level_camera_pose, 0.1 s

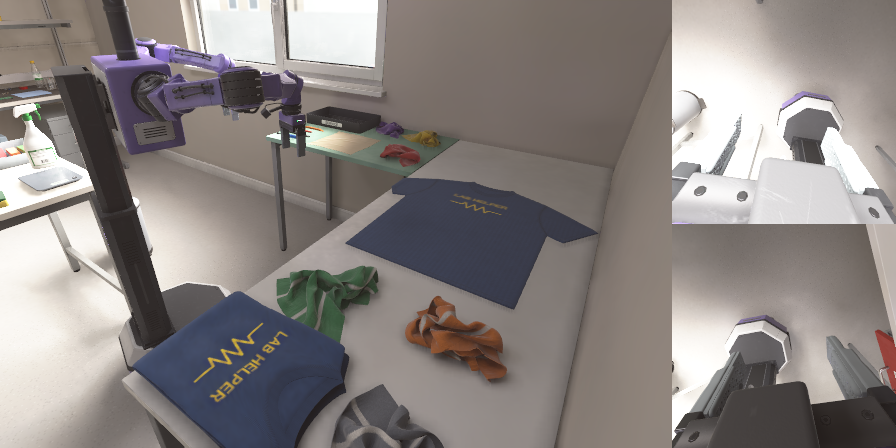R -146 430 1252, 0 100 1, 58 1 -81, 94. L -473 430 1707, 0 100 0, 58 0 -81, 94. Base. Camera 1416, 0 50 86, 100 0 0
R463607563500600501558501419094 L382607677500600500558500419094 B500500500

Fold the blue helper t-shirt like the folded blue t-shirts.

R464608563500600500558500419094 L382608677500600500558500419094 B554500500
